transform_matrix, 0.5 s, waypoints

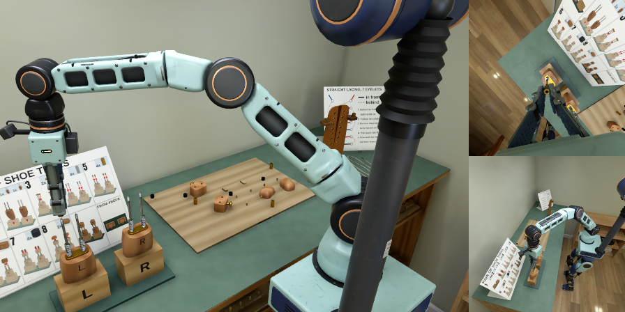R 465 465 315, 1 6 -100, 93 -38 -1, 11. Base. Camera -309 594 811, 69 -55 -47, -61 -79 3
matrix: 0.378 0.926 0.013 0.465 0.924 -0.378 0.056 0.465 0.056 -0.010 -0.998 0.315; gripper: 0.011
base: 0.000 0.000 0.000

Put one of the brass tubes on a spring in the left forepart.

matrix: 0.378 0.926 0.014 0.464 0.924 -0.378 0.058 0.464 0.059 -0.009 -0.998 0.303; gripper: 0.000
